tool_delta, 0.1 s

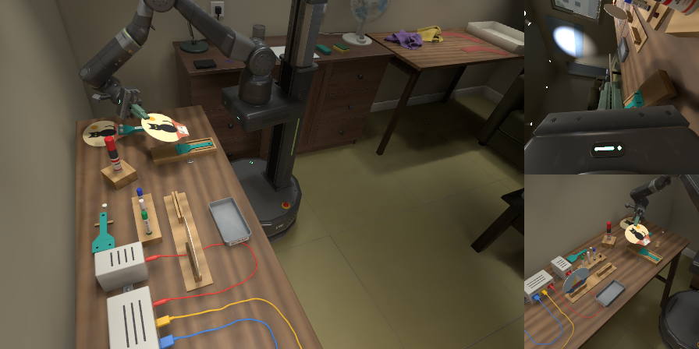R -344 627 903, 76 17 -63, -33 93 -14, 0. Base. Camera 781, 7 69 72, 100 -9 0

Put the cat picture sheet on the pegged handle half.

R500503500500500500500 B500500500
